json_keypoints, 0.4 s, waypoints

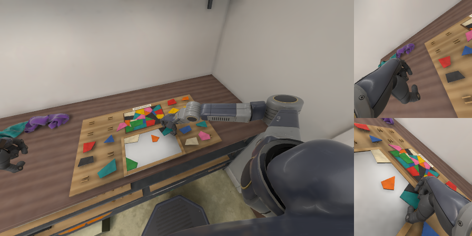R 482 -104 860, -8 18 -98, 91 42 1, 29, tips 15 16 107, 16 77 108, 6 44 73, -10 40 65, -21 39 58. L 432 417 1010, -1 0 -100, -98 -19 1, 18, tips 16 -23 106, 17 -70 107, 6 -44 74, -10 -40 66, -21 -39 60. Base. Camera 106 -25 1415, 61 -22 -76, -34 -94 0
{"right": {"points": [491.0, -125.2, 978.1, 459.4, -114.0, 860.3, 503.8, -93.3, 860.6], "thumb": [15.0, 16.2, 107.2], "index": [16.0, 76.7, 107.9], "middle": [6.1, 43.6, 73.2], "ring": [-9.8, 40.3, 64.7], "little": [-21.0, 39.0, 58.3]}, "left": {"points": [432.5, 416.6, 1129.6, 413.0, 412.8, 1009.7, 450.7, 420.2, 1009.5], "thumb": [16.4, -23.5, 105.9], "index": [17.2, -69.9, 107.2], "middle": [6.4, -43.7, 73.9], "ring": [-9.8, -40.1, 66.1], "little": [-21.5, -39.1, 59.5]}, "base": [0.0, 0.0, 0.000]}

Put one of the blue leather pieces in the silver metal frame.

{"right": {"points": [491.1, -126.0, 984.7, 459.3, -115.3, 866.7, 504.9, -94.0, 867.1], "thumb": [15.8, 16.5, 107.0], "index": [15.9, 78.3, 108.2], "middle": [6.1, 43.6, 73.7], "ring": [-9.7, 40.4, 65.2], "little": [-21.0, 39.0, 59.3]}, "left": {"points": [432.4, 416.7, 1129.6, 412.9, 412.9, 1009.7, 450.6, 420.3, 1009.5], "thumb": [16.3, -22.9, 105.9], "middle": [6.4, -43.7, 73.5], "ring": [-9.8, -40.1, 65.6], "little": [-21.3, -39.1, 59.6]}, "base": [0.0, 0.0, 0.001]}
